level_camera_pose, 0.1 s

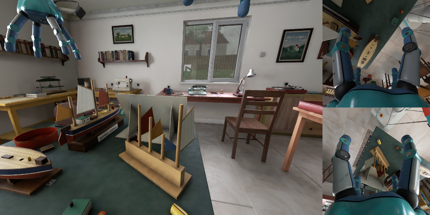R 103 -103 165, 0 100 0, -90 0 43, 126, tips 0 -73 123, 72 0 123, 0 72 123, -72 0 123. L -306 -59 359, 0 100 0, 90 0 -43, 126, tips 0 73 123, 73 0 123, 0 -73 123, -73 0 123. Base. Head 25 15. Camera 360, 0 27 96, 100 0 0
R526474291500600500410500543126t500500500i500500500m500500500r500500500 L424485340500600500590500457126t500500500i500500500m500500500r500500500 B500500500 E500500

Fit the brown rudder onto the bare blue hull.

Rt500501500i499500500m500499500r501500500 L424486340t500499500i499500500m500501500r501500500 B499500500
